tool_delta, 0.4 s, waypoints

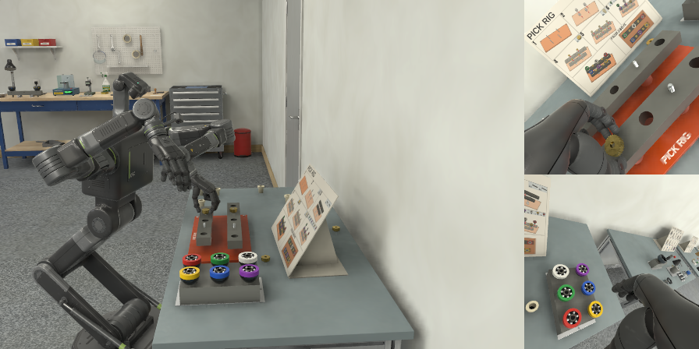R -257 386 1345, 0 100 1, 72 1 -70, 96, tips 15 -12 123, 21 106 124, 4 106 125, -13 107 122, -28 104 102. L -223 611 1741, -1 100 -1, -99 -1 17, 33, tips 15 -23 124, 24 -71 125, 6 -71 125, -10 -40 65, -21 -39 59. Base. Camera 706, 0 26 97, 100 1 0

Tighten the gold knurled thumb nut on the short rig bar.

R500500499500500500500 L499500499501499397498t500497500i500501500m500502500r500499500l500500500 B500500500
